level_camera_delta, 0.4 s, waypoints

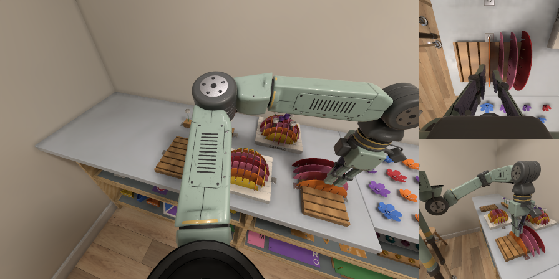R 369 420 272, 0 100 0, 31 0 95, 14. Base. Camera 514, 0 70 72, 100 0 0

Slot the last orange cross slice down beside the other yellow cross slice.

R499520502500500500500 B500500500
